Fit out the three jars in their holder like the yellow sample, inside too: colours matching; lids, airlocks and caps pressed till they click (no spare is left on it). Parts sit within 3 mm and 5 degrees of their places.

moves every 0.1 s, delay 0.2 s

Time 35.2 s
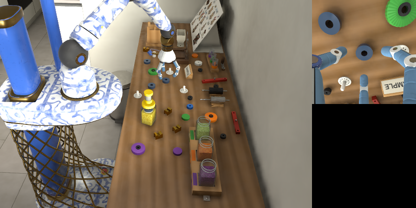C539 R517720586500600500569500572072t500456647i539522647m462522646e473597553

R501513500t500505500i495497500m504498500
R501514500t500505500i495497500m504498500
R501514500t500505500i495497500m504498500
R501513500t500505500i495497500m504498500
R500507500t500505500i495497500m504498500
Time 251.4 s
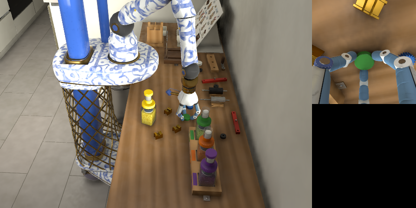C539 R537729511500600500575500566035t500476646i522512646m477513646e519591538

R500477498
R503464492
R506455485e486477517
R508453479e486481514
R510454474e487486509
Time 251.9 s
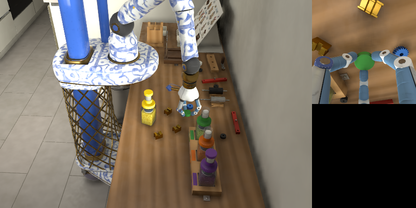C539 R537717509500600500575500566033t500477646i521512646m477513646e514582544

R511454472e489489505
R511453471e490491502
R511454471e492495500
R512457470500499500500
R514465464
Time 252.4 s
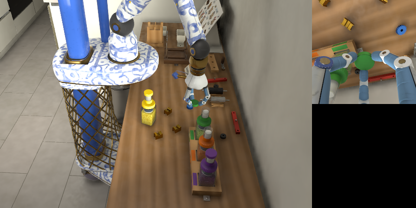C539 R542692495500600500575500566033t500477646i521512646m477513646e508576547

R516475459
R513491467
R508503480
R503505491
R501502497
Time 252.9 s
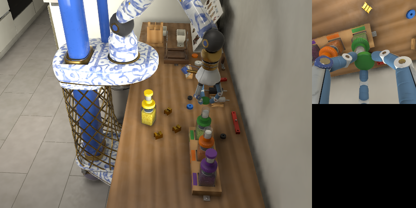C539 R549679478500600500575500566033t500477646i521512646m477513646e509581540

hold
hold
R500500500
hold
R500503500
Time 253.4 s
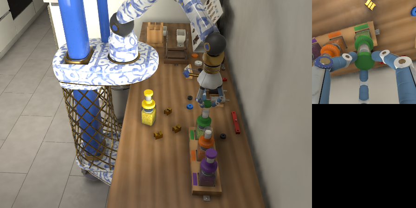C539 R549680476500600500575500566033t500477646i521512646m477513646e510583538

R499509499
R499513499
R500514500
R500511501
R500505500
hold
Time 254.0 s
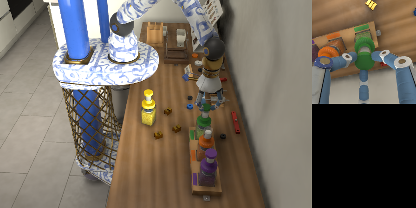C539 R549685475500600500575500566033t500477646i521512646m477513646e511584537

hold
hold
R500500500t500520490i474486485m526486485
R500501500t500533479i460478468m540478468
R500502500t500539472i454474456m546474456
R500502500i454474455
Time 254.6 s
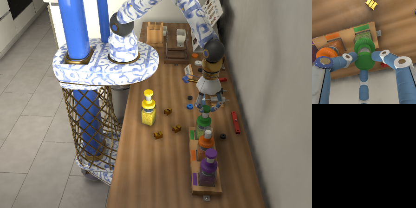C539 R549687475500600500575500566032t500479645i521512646m478513645e512585537

R500506500
R500510500t500536474
R500513501
R500517501
R500517500t500537474m545474459
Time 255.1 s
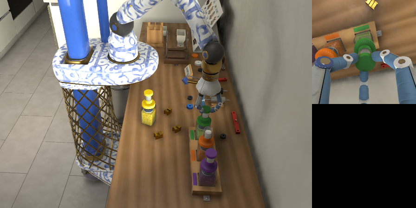C539 R549688475500600500575500566030t500480644i521512645m478513644e512585536

R500514500
R500509501
R500503501
R501498500
R500493500
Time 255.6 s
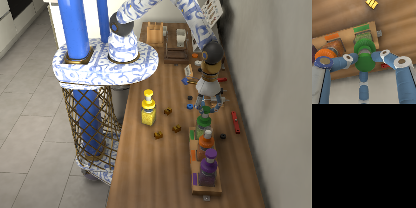C539 R549688475501600500575500566030t500480644i521512645m478512644e512585536

R500493500
hold
hold
hold
R500502500
R500505500
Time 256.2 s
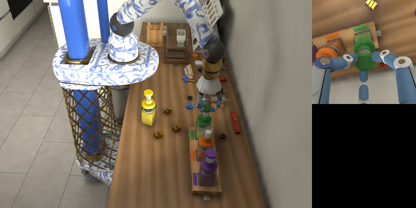C539 R549687475500600500575500566030t500480644i520512645m477512645e512585537

hold
hold
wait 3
R500501501t500521489i472484483m528485484
Rt500499500i499500500m501500500
Ri501500500m499500500
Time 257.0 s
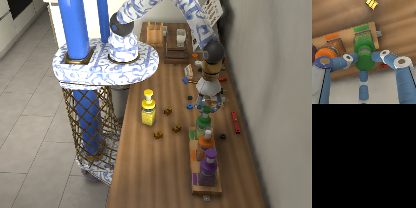C539 R549688475500600500575500566031t500480644i520512645m477512645e512585536

R500501500t500499500i501500500m499500500
R500500500t500500499i501501500m499500500
R500497500t500499500i501501500m499501500
R500488501t500491500i507505500m493505500
R500480506t500488501m493505500
R501483524500499500500i506503501m496503501e496485519
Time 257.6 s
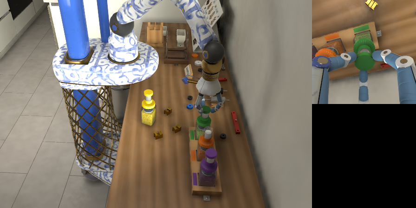C539 R549687475500600500575500566037t500475645i523513646m475513646e512585536

R503490542500498500500t500496501e495481528
R504495552500497500500e492481530
R503498553501496500500
R503500554501497501500
R504500555501497501500
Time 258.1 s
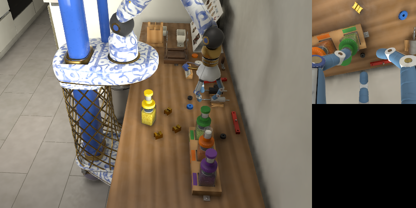C539 R551681491501600499573500568055t500464646i530517647m469518646e508576548

R504500554501497500500
R504500554501497500500
R503500554500497501500
R503500554500496501500
R504500554501496500500
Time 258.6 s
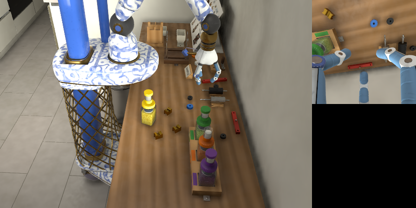C539 R553681523500600500568500573055t500464646i531517647m469517646e501568564

R504500554501497500500
R503500554501497500500
R503500554501497500500
R504500554501497500500
R504500554501497500500
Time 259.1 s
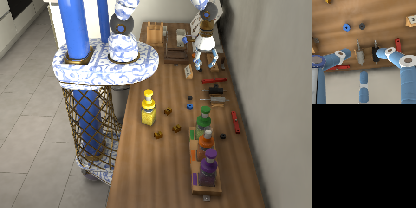C539 R556681553500600500564500577055t500464646i531517647m469517646e496565573

R503500554501497500500e500500519
R503500554501496500500
R504500554500496500500
R504500554500497500500
R503500554501497500500
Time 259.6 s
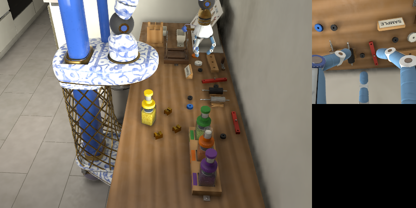C539 R558681582500600500559500581055t500464646i531517647m469517646e496565583

R503500554501497500500
R503500554501497500500
R503500554501497500500
R504500554501496500500
R504500554501496500500
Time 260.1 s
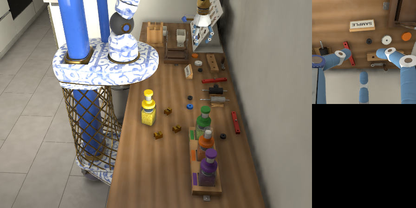C539 R560681609500600500555500584055t500464646i531517647m469517646e499568591

R503500554501497500500
R503501553500497500500
R503506552500497500500e508518528
R503514548501497499500e508521528
R502529533501498499500e511522523
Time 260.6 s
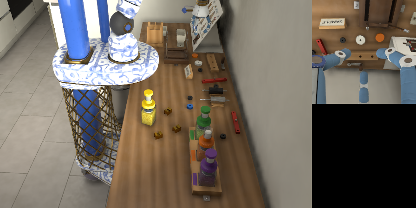C539 R563681641499600499549501587055t500464646i531517647m469517646e505577607

R501544516e515523518
R501552506e516524515
R501552501e516524513
R500542499e513520510
R500529498e509514506
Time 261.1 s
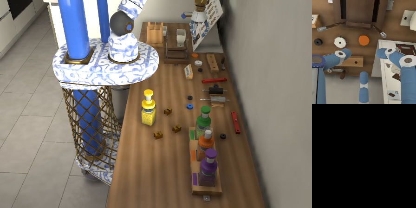C539 R564699654500600499547501588055t500464646i531517647m469517646e511588616

R500514499e504507503
R500504499
hold
hold
R501508500t500502500i497499500m502499500
